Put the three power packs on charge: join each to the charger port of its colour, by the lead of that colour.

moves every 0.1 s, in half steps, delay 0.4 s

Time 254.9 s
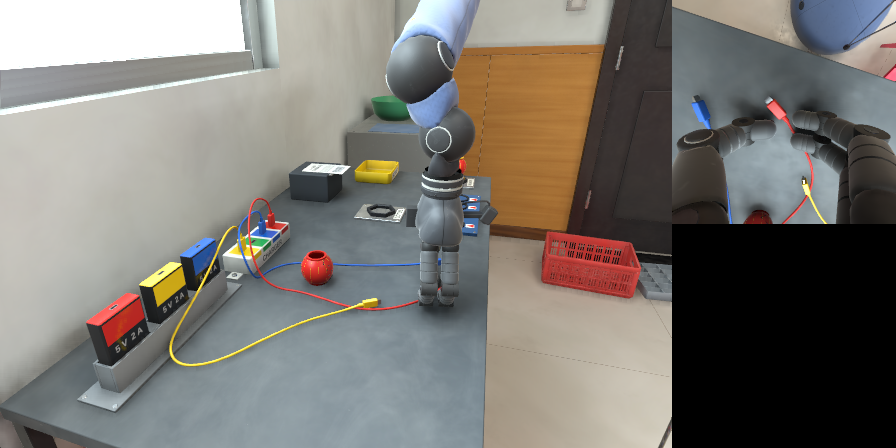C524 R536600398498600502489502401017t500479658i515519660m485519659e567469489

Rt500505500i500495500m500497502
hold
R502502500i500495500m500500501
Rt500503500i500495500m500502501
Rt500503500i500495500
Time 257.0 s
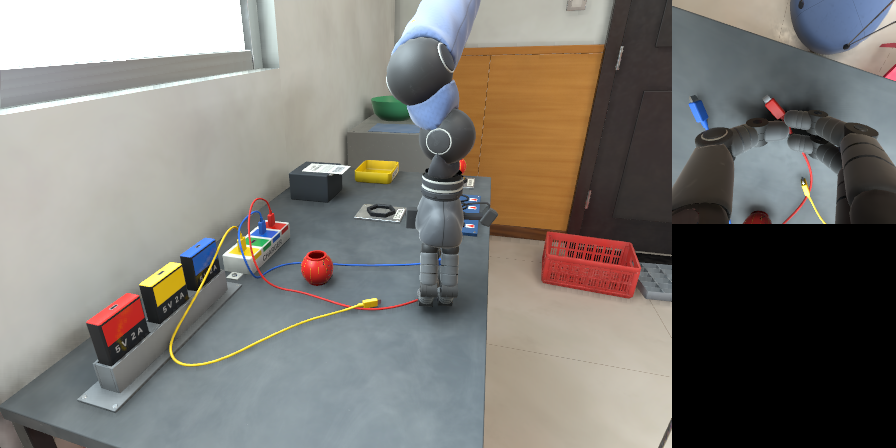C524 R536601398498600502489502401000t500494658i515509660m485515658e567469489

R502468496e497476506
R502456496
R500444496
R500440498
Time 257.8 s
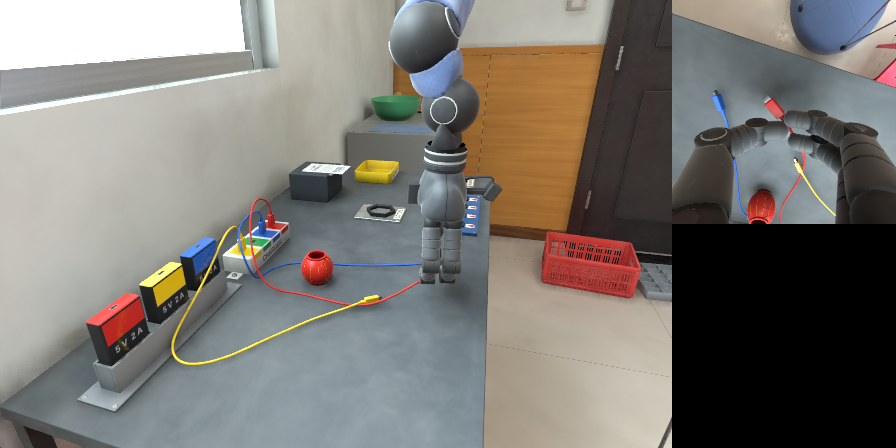C524 R536589398498600502489502401000t500494658i515509660m485516659e567463491

R500490498
hold
hold
hold
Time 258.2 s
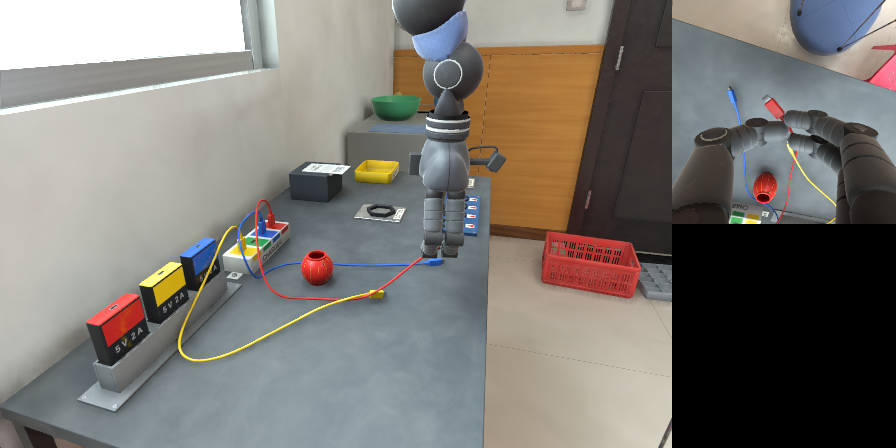C524 R536579398498600502489502401000t500494658i515509660m485516659e567456492

hold
hold
hold
hold
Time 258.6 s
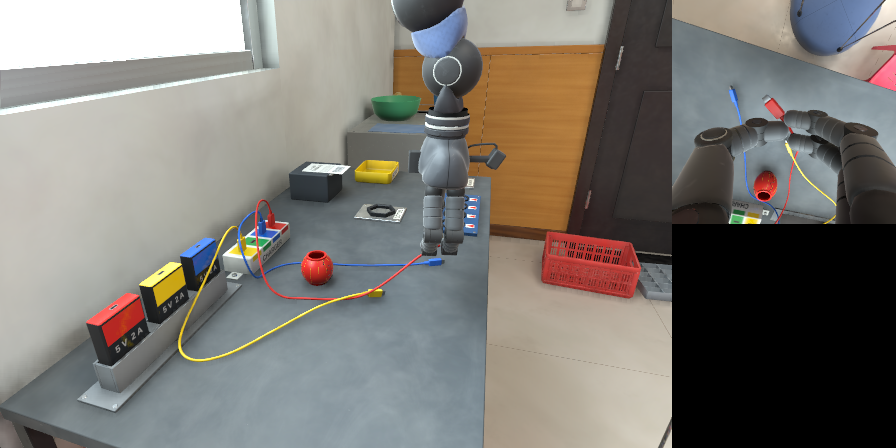C524 R536579398498600502489502401000t500494658i515509660m485516659e566456492

hold
hold
hold
hold
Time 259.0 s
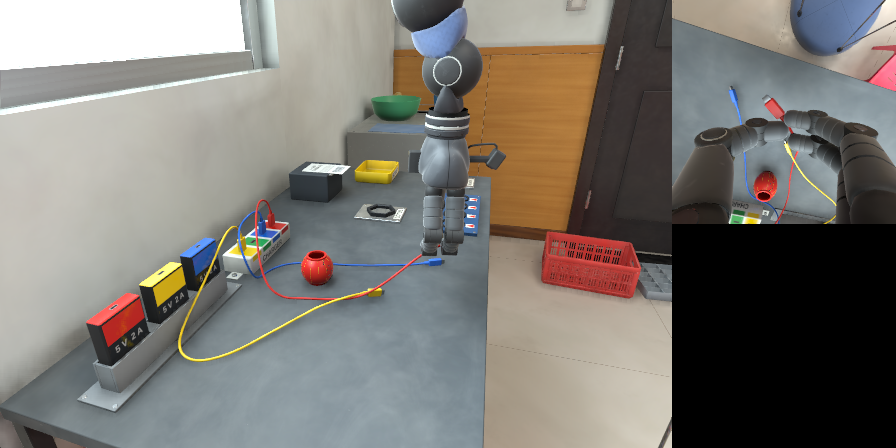C524 R536579398498600502489502401000t500494658i515509660m485516659e566456492

hold
R494490485500500502500e494494497
R483480472499502506500e485490492
R473470454497504512500e479488487
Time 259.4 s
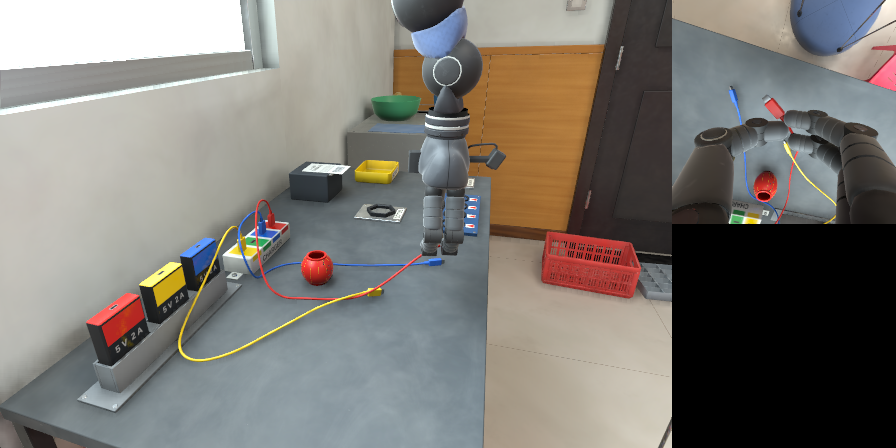C524 R536579398498600502489502401000t500494658i515509660m485516659e566456492

R465464441496504518500
R450460429495508526500
R433458419492512535500
R422464414491516543500
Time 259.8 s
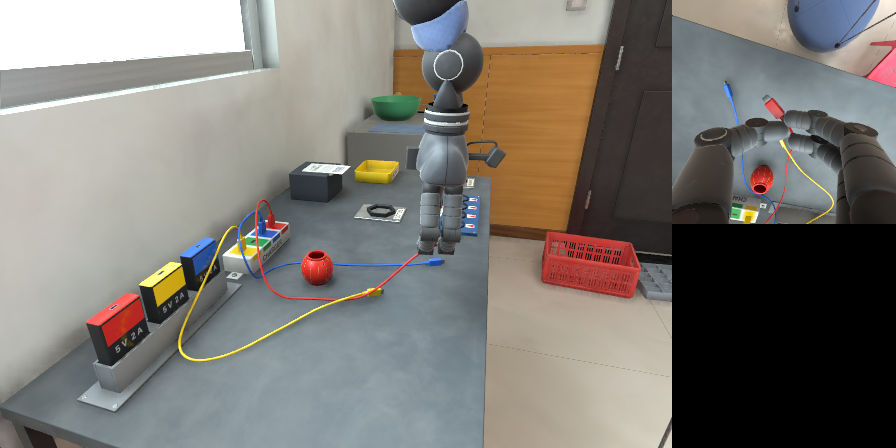C524 R533576395495600501487501401000t500494658i515509660m485516659e564454491

R413472417492518547500e455528454
R407474422491522553500e452532446
R404470428491524555500
R411470439493526554500
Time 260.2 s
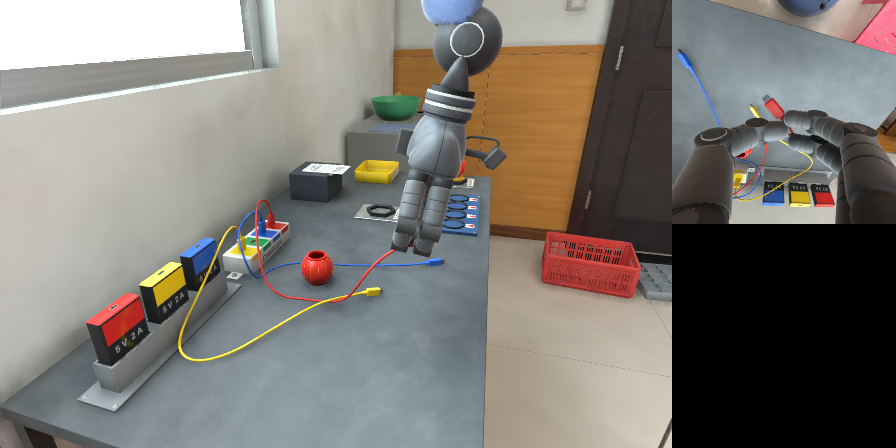C524 R520568379474596498481492402000t500494658i515509660m485516659e555454484

R418470448494526552500
R435476458495520542500
R463484475497510524500
R483490488500506514500
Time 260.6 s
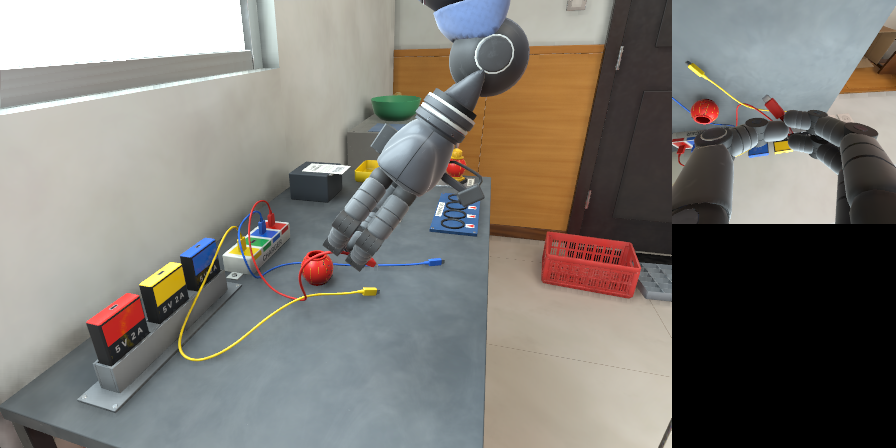C524 R498562363440580500470477407000t500494658i515509660m485516659e542460470

R491492489501504510500e509550491
R492494479499502510500e539580513
R492494483499504508500e565610526
R492492497499506508500e572606523
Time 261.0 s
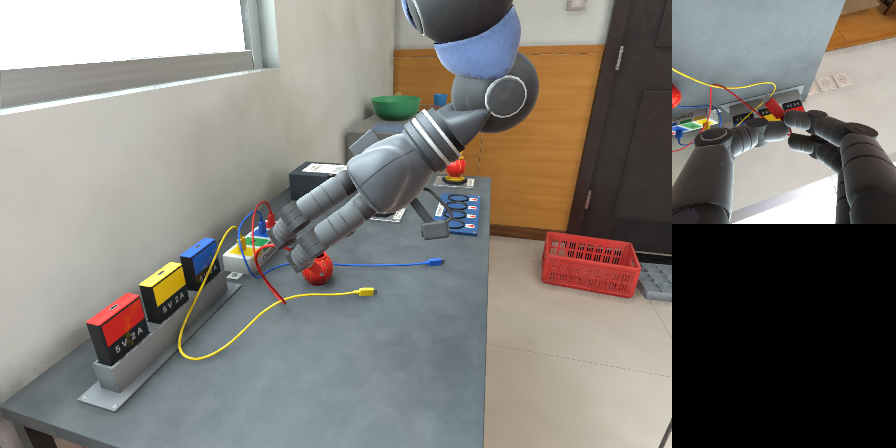C524 R485557356423563506466466412000t500494658i515509660m485516659e533470456

R492490499501506510500e539552513
R493490489501504510500
R494488485499504508500
R494488485499504508500e474470497
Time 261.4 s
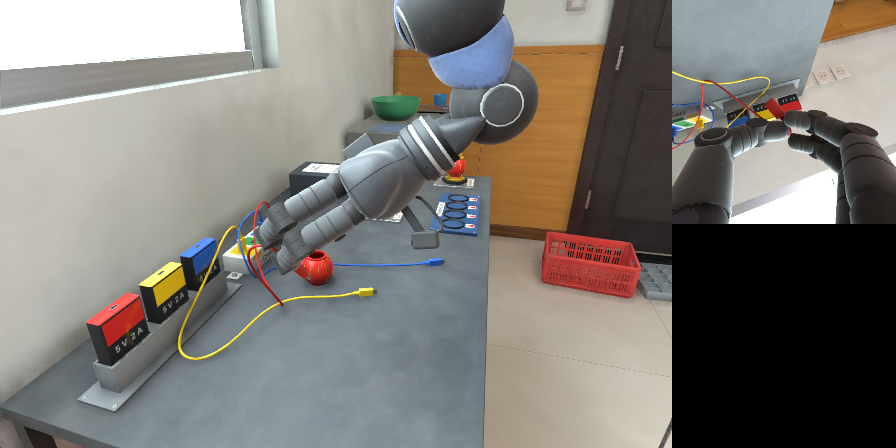C524 R482556354420560507466464413000t500494658i515509660m485516659e542489456

R491488489499504508500e466456498
R489490491499502508500e467456492
R491492489499502508500e471464490
R489490489499504508500e477470493
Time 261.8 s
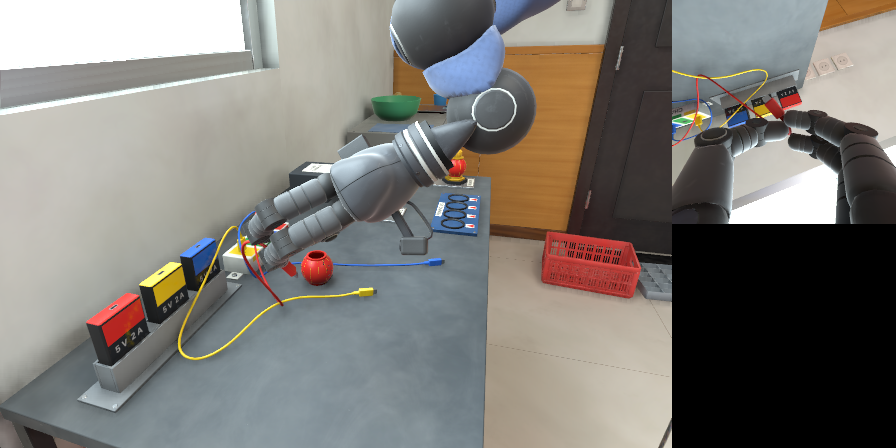C524 R479556354417555510464462415000t500494658i515509660m485516659e550501457

R489490491499504506500e479470491
R469486488498508514500e459458475
R428474481494518532500e422426446
R393468485491524543500
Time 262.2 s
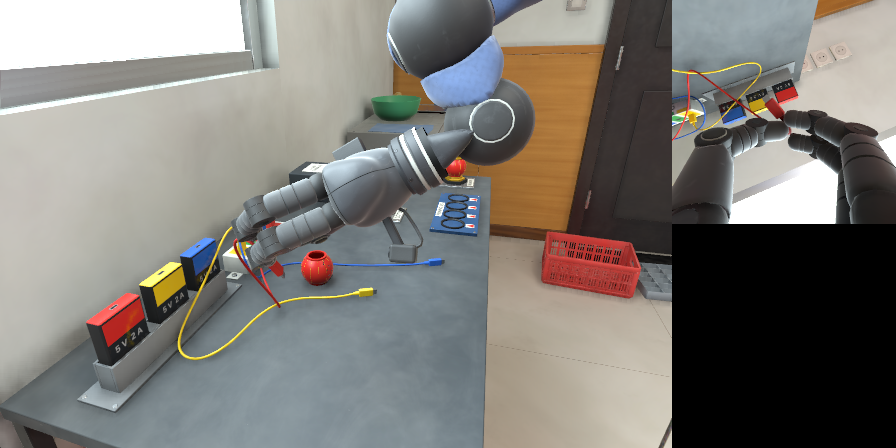C524 R476554353414550512465459416000t500494658i515509660m485516659e546496455

R381470504489524543500
R384482522490522535500
R395494536491518527500
R411506537492512519500
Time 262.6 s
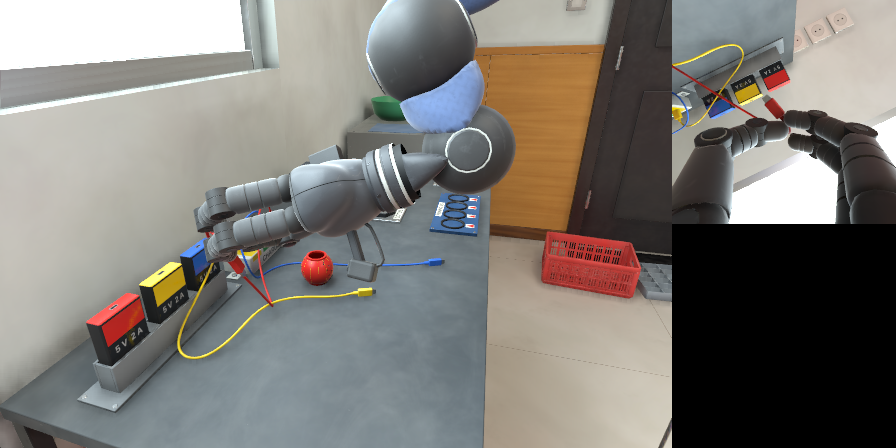C524 R464550351408535519464450421000t500494658i515509660m485516659e537489449

R430520530497506510500
R451526518
R469520510
R481512506
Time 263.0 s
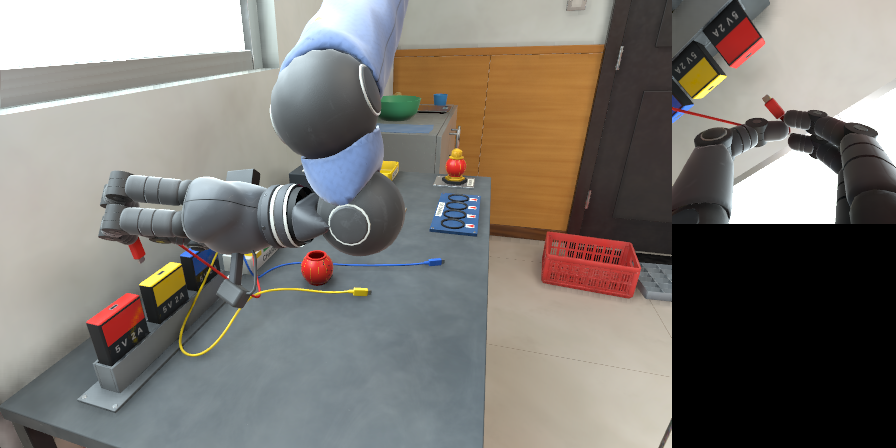C524 R439547357406513532468435431000t500494658i515509660m485516659e522473433

R494504501
hold
hold
hold
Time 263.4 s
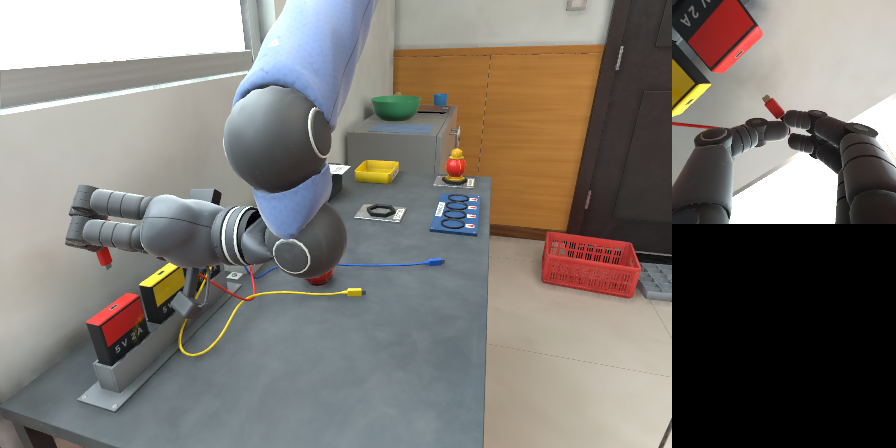C524 R428552361406510533469434431000t500494658i515509660m485516659e515462422

hold
hold
hold
hold
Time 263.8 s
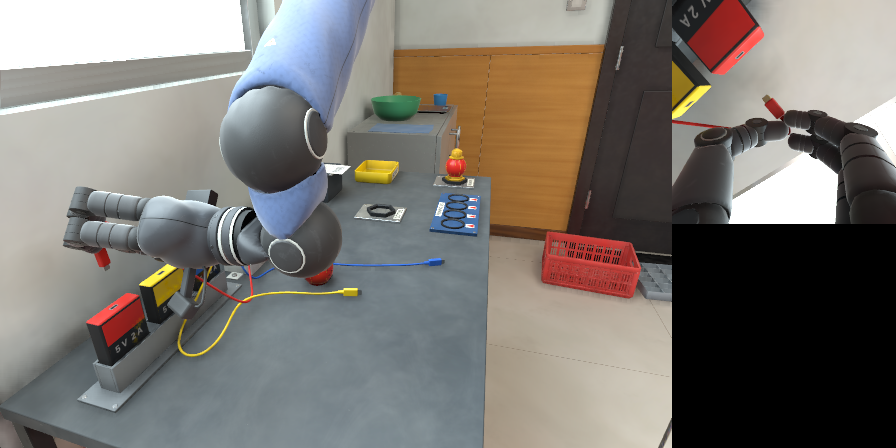C524 R428552361406511533468434432000t500494658i515509660m485516659e514460421

hold
R502500496
hold
hold
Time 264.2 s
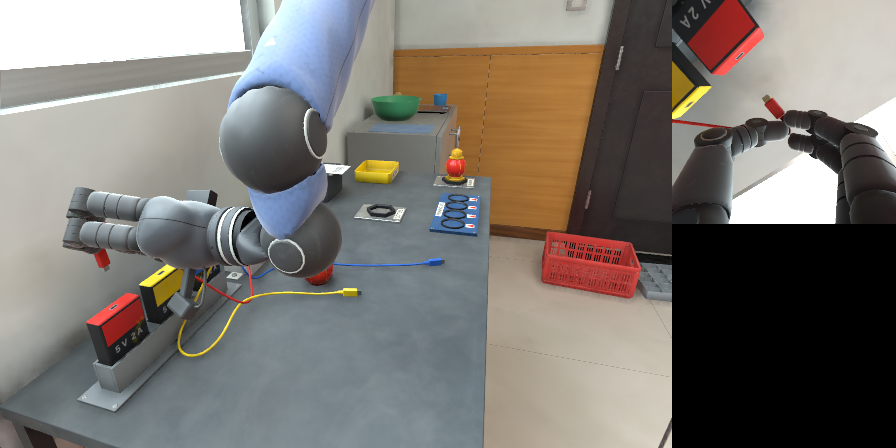C524 R428552361406511533468434432000t500494658i515509660m485516659e514460421

hold
R503510494
R503522492
R501528490500502500500
R501530490
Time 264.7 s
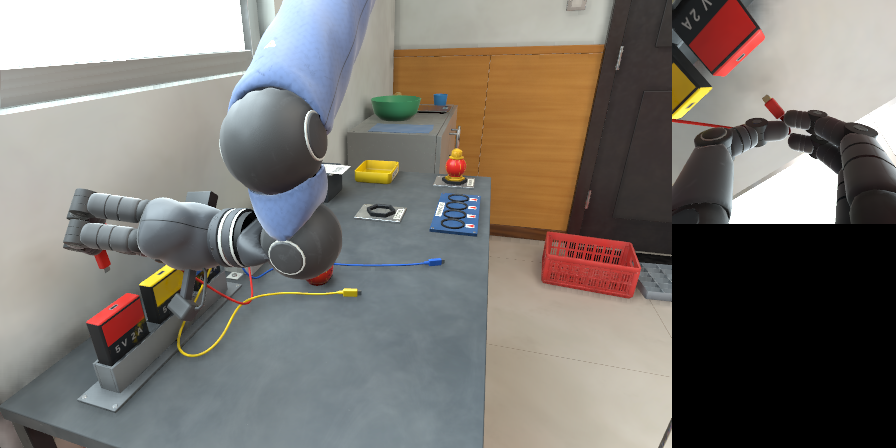C524 R428553361406511533468434432000t500494658i515509660m485516659e514461421

R501526492
R503518494
R502514496
R502510496498500498500
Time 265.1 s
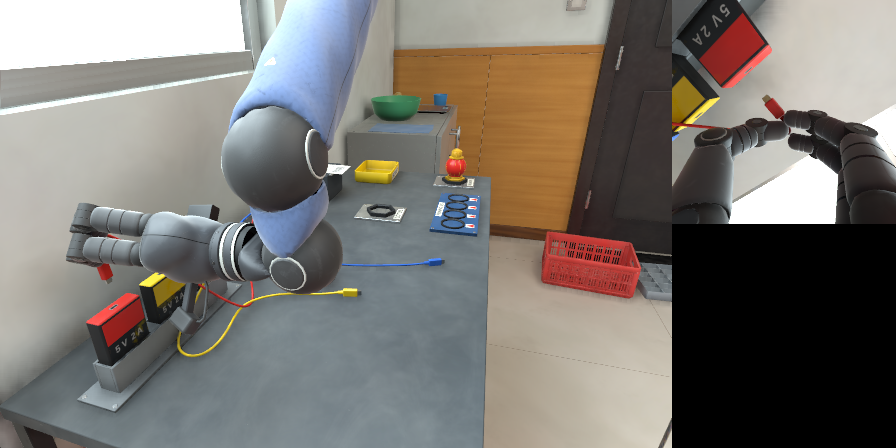C524 R428557360406511534468434432000t500494658i515509660m485516659e514463418

R502508496
R502506496
R502506496
R502504496
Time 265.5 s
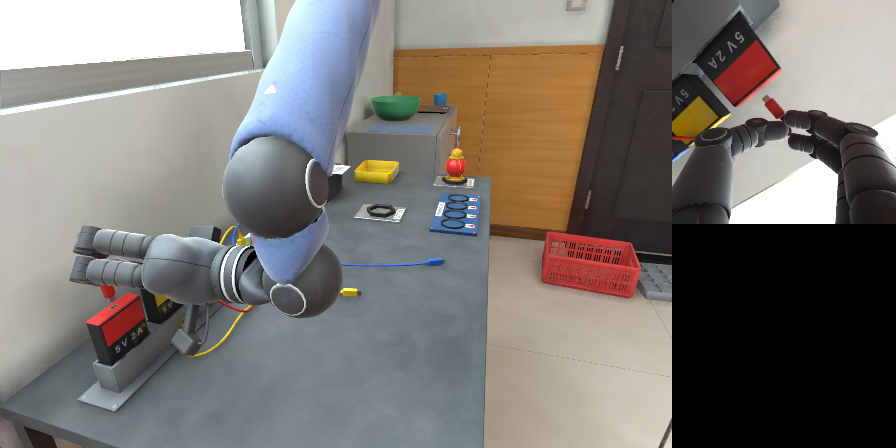C524 R428562360407511534468434432000t500494658i515509660m485516659e513465415

R504504497
R506506497
R506508497
R506508497
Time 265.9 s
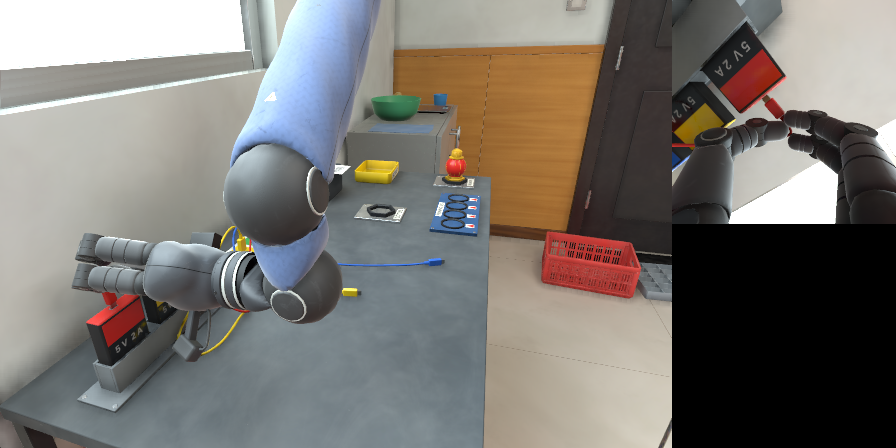C524 R428564359407512534467434433000t500494658i515509660m485516659e513465414

R504510497
R502510498
R502510498
R502512498m500499500
